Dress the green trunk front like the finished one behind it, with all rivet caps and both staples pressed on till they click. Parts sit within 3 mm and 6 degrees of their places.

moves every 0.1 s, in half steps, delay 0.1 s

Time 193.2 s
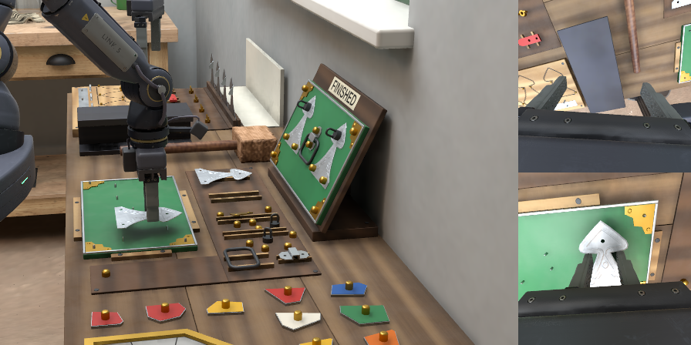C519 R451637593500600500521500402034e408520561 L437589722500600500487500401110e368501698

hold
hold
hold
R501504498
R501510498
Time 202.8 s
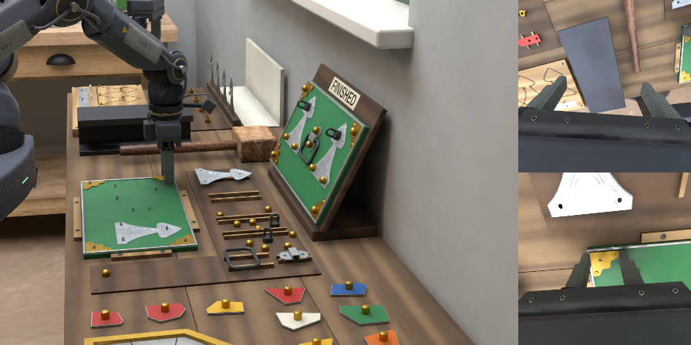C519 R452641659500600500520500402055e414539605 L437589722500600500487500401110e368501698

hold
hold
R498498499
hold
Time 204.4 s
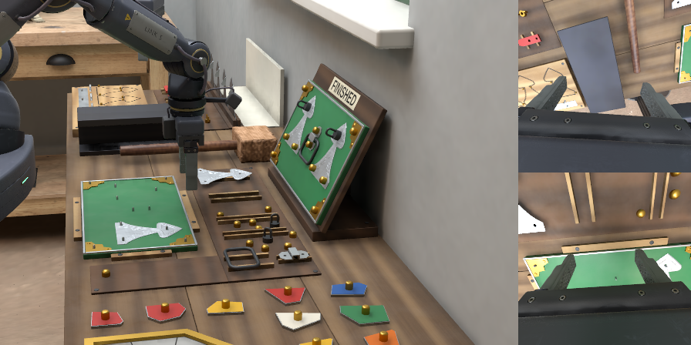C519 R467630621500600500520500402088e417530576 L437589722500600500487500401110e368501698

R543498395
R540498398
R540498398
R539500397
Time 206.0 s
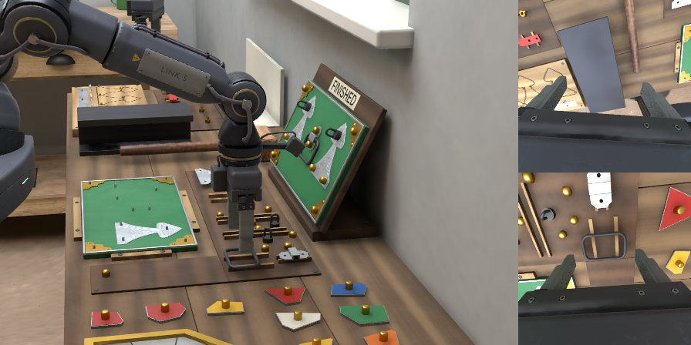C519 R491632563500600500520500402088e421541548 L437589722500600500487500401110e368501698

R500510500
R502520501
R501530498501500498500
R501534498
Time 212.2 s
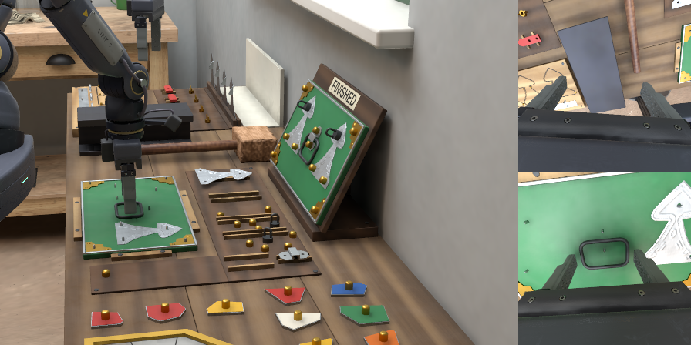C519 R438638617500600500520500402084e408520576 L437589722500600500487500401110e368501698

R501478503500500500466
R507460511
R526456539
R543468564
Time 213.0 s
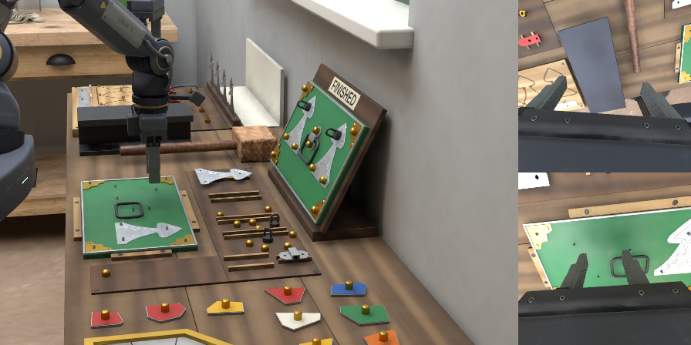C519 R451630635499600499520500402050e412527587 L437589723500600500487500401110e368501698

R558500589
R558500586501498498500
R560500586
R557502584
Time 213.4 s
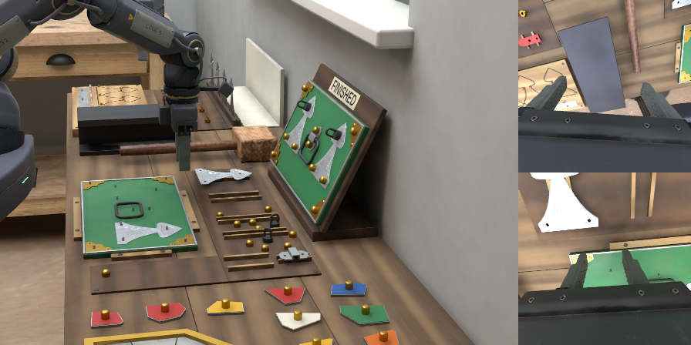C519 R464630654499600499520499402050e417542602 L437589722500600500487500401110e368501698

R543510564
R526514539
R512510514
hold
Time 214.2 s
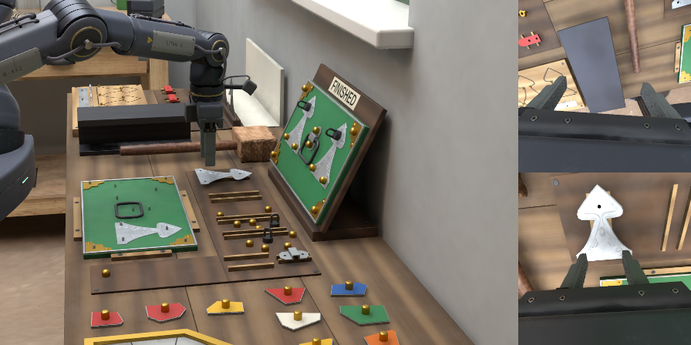C519 R472633665500600500520500402050e418555611 L437589722500600500487500401110e368501698

B508503500
B519507500
B525509500
B520507500
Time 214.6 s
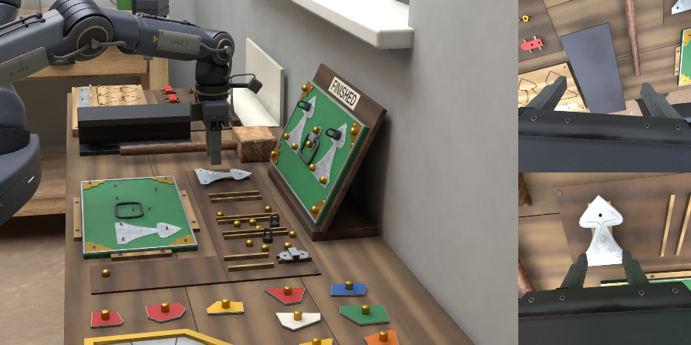C519 R478633667500600500520500402050e425556613 L443589724500600500487500401110e375501700

hold
hold
hold
hold
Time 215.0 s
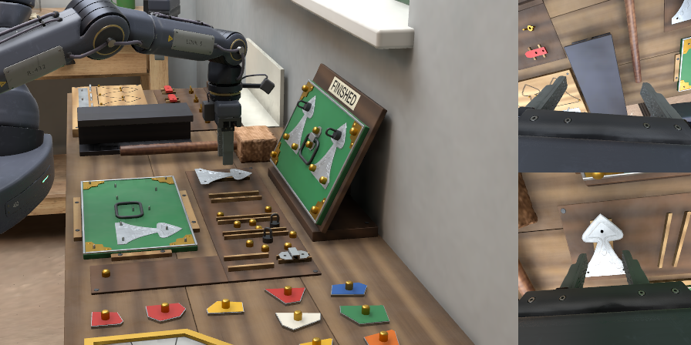C519 R480632667500600500520500402050e427555613 L444589724500600500487500401110e376501700

hold
hold
hold
hold
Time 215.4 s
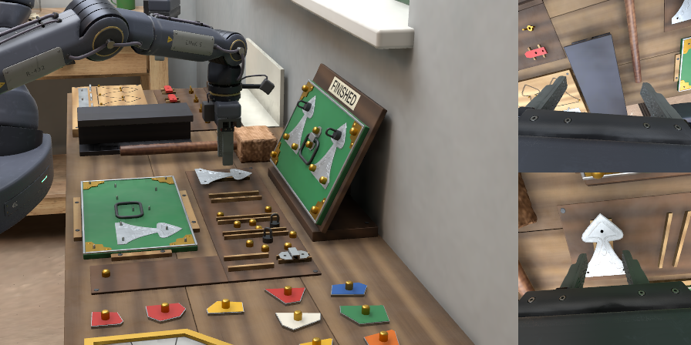C519 R481633667500600500520500402050e427555613 L445589724500600500487500401110e377501700

R498508499
R502520501
R502530501
R500532500
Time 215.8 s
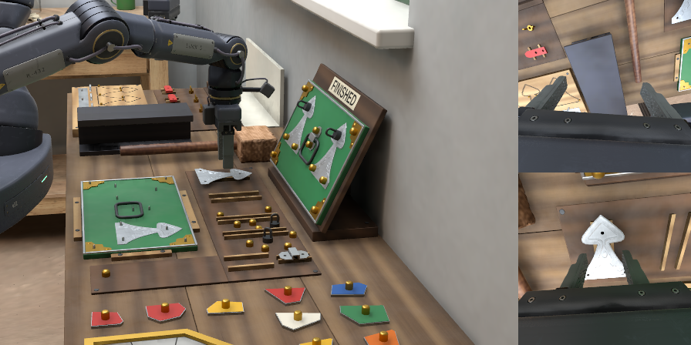C519 R481636668500600500520500402050e427558614 L445589724500600500487500401110e377501700

R498528499
R498520499
R497512498
hold
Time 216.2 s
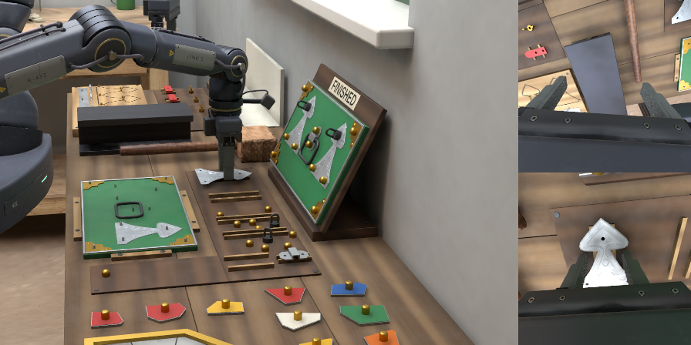C519 R481641668500600500520500402050e428561615 L445589724500600500487500401110e377501700

hold
R499496497
hold
R498498499500500500479
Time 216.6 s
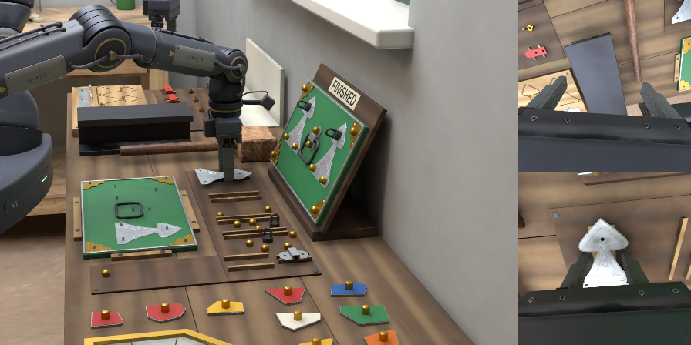C519 R481641668500600500520500402050e428561615 L445589724500600500487500401110e377501700

hold
hold
hold
hold
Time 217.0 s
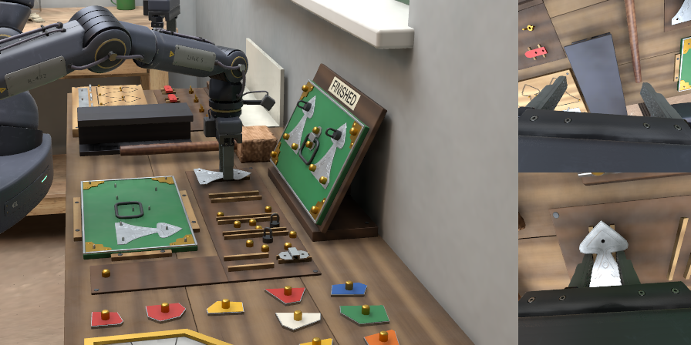C519 R481641668500600500520500402034e428561615 L445589724500600500487500401110e377501700

hold
R497494498501500498492
R497474498
R494452494
R469450481
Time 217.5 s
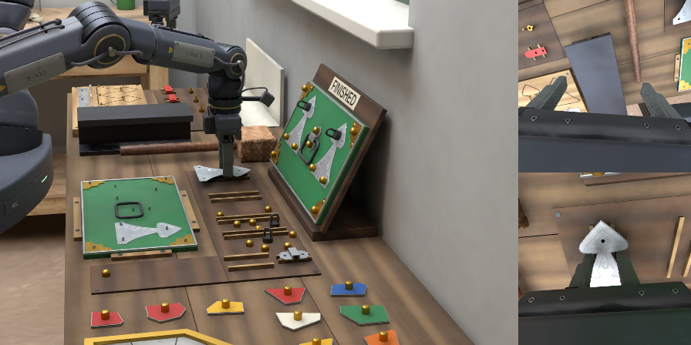C519 R481637668501600500520500402034e427557614 L445589724500600500487500401110e377501700

R442456465
R419472449
R406486439
R402498438
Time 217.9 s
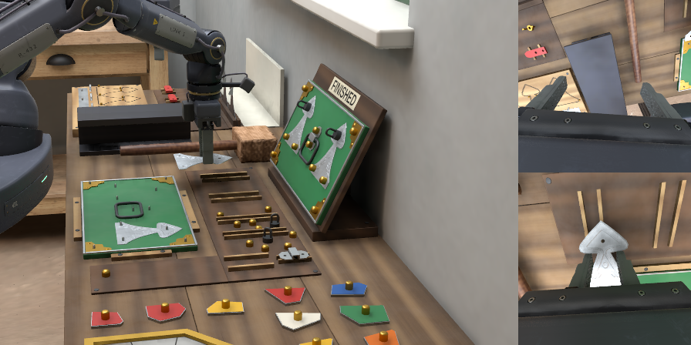C519 R464631657501600500520500402034e423536604 L445589724500600500487500401110e377501700

R399498439
R399502439
R403510439
R424522452
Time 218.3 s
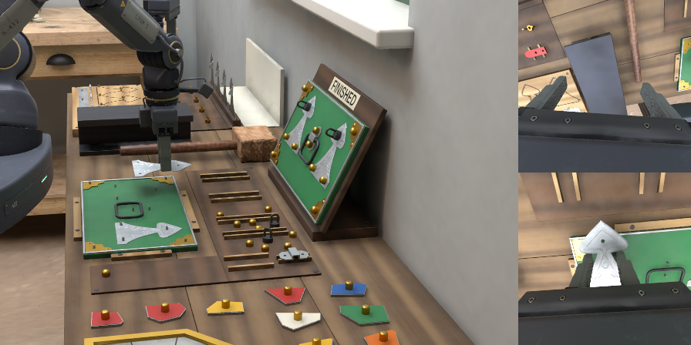C519 R444632646501600500520500402034e415522595 L445589724500600500487500401110e377501700

R453534469
R479528488
R491514495
hold
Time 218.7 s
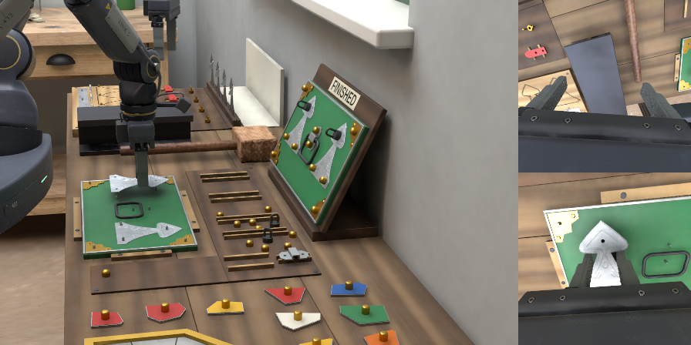C519 R441637643501600500520500402034e414522596 L445589724500600500487500401110e377501700

hold
R498504499
R500510500501500503500
R501514498
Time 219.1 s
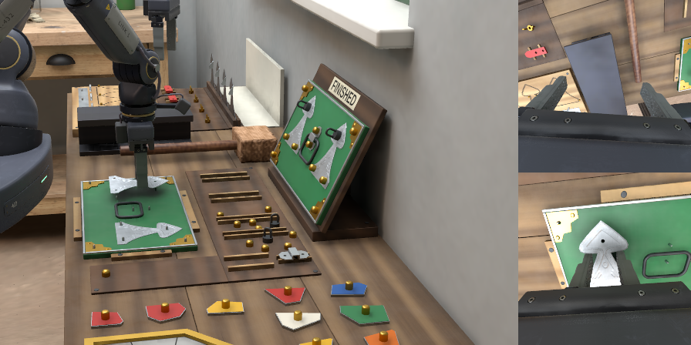C519 R441638643500600500520500402034e415522596 L445589724500600500487500401110e377501700

R501512498
R498512499
R498510499
R498506499
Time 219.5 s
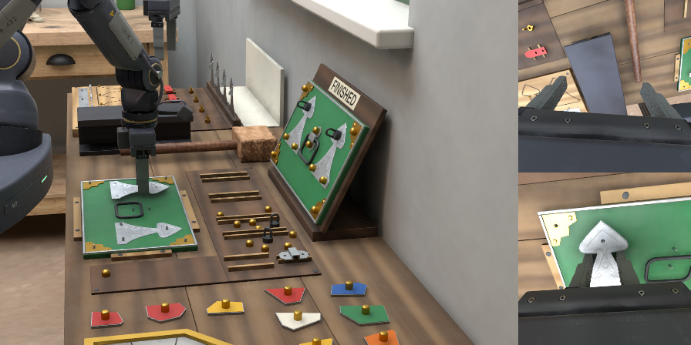C519 R441641643499600500520500402034e416524597 L445589724500600500487500401110e377501700

R499504497
hold
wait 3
R498498499500500500510
hold
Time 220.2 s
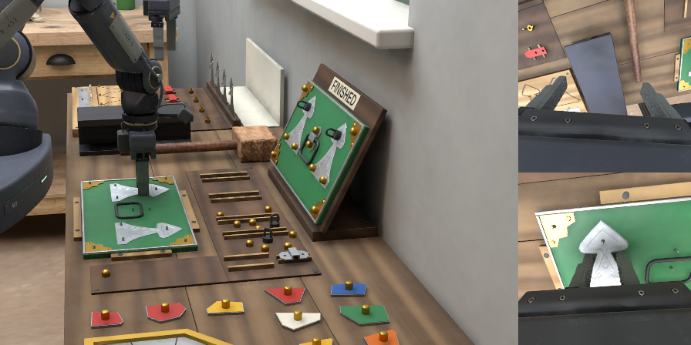C519 R441642643499600500520500402034e416524597 L445589724500600500487500401110e377501700

hold
hold
R498492499
R498480499e497492489
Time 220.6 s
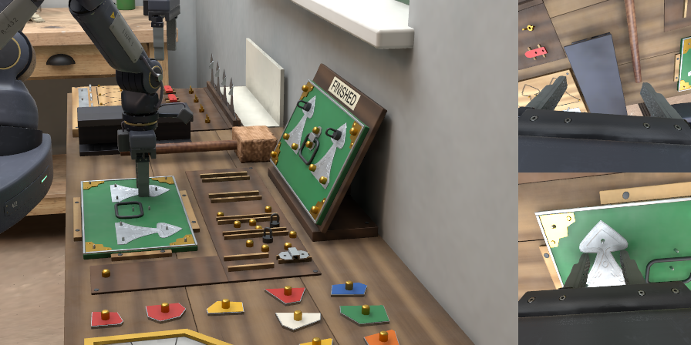C519 R441641643499600500520500402044e416524597 L445589724500600500487500401110e377501700

R498476499e497490486
R497484498e498494492
hold
R498498499
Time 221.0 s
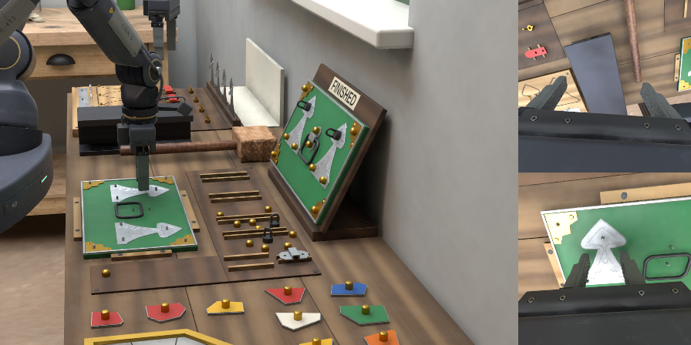C519 R441638643499600500520500402044e416523595 L445589724500600500487500401110e377501700

hold
R500488496501500498496
R505468491
R522456476
R545462452
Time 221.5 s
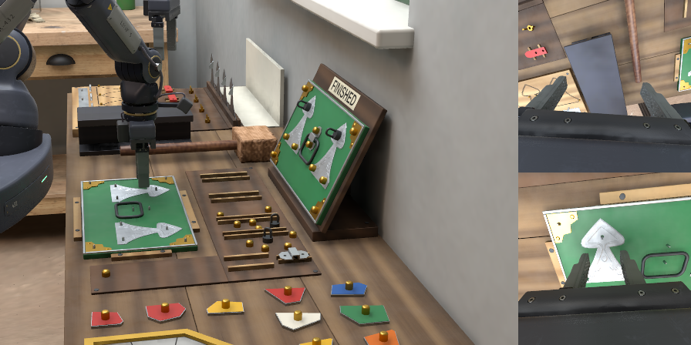C519 R442634642500600500521500402041e414520591 L445589724500600500487500401110e377501700

R566476433
R574490423
R576498420
R575498422
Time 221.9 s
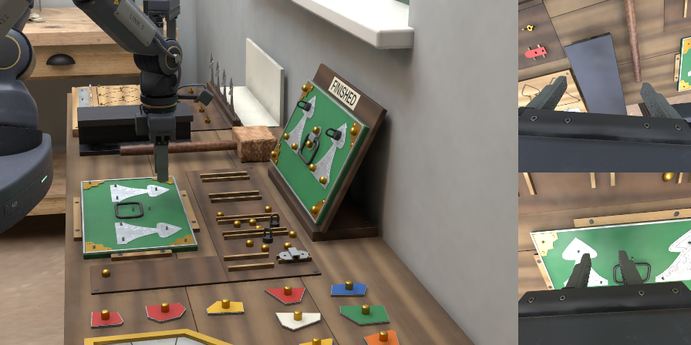C519 R456630628500600501520501402040e418521580 L445589724500600500487500401110e377501700

R575498422
R577500423
R578500421
R578498421
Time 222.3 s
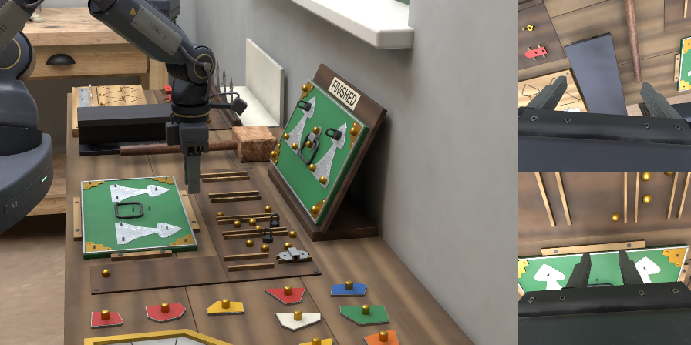C519 R472630613500600501520501402040e423526571 L445589724500600500487500401110e377501700

R576498420
R576498420
R574500423
R578498421
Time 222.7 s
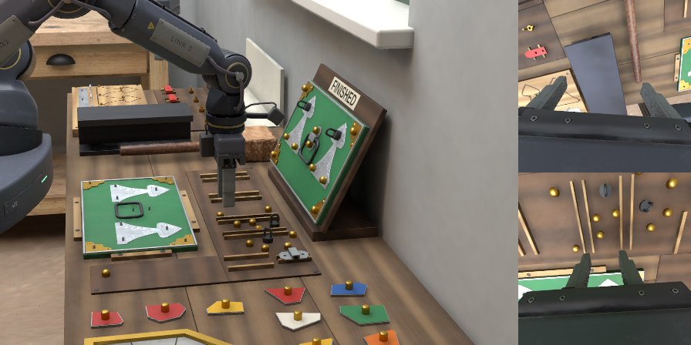C519 R488630596500600501521501402040e428533564 L445589724500600500487500401110e377501700

R577500423
R578500421
R575500422
R573500425
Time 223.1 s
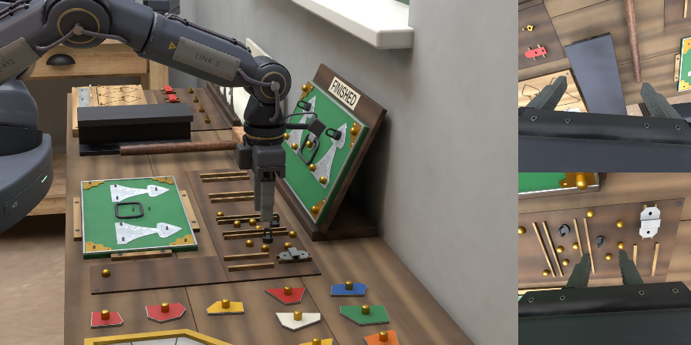C519 R504630580499600501520501402040e434545560 L445589724500600500487500401110e377501700

R563506435
R544514454
R523514474
hold
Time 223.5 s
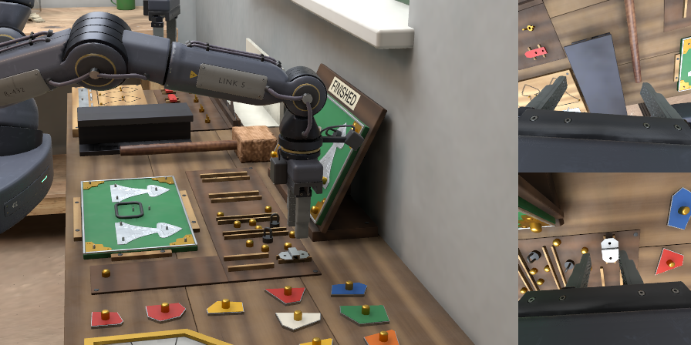C519 R515632568499600501521501402040e439559561 L445589724500600500487500401110e376501700

R501500498
hold
R498498499498498499500
R498498499
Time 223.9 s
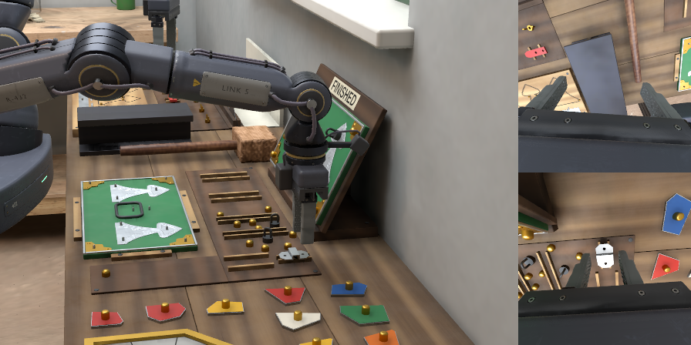C519 R516633568500600500521500402040e439560561 L445589724500600500487500401110e377501700

hold
R497504501
R500514500
R500524500
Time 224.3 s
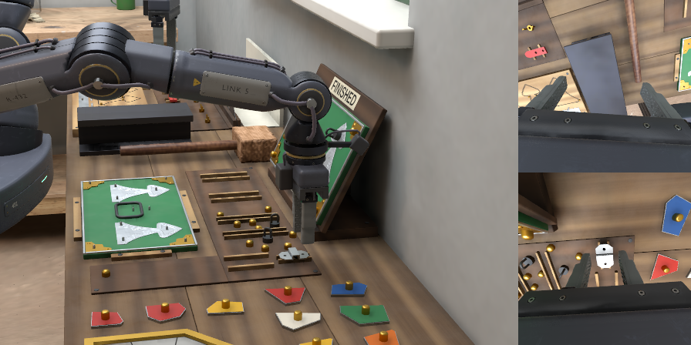C519 R516633568500600500521500402040e439560561 L445589724500600500487500401110e377501700

R498532499501502498500
R498530499
R498524499
R498516499
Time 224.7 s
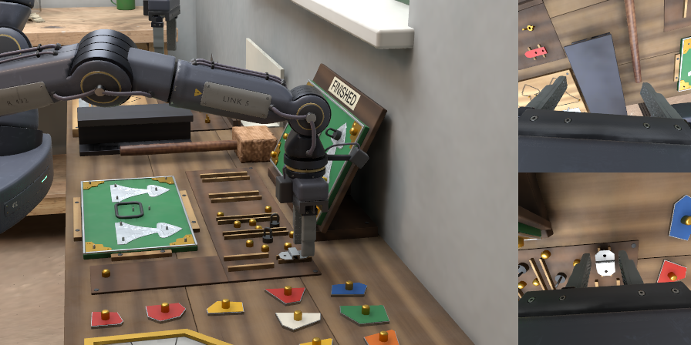C519 R517640568501600500521500402040e440563561 L445589724500600500487500401110e377501700

hold
hold
hold
R496498500500500500484
hold
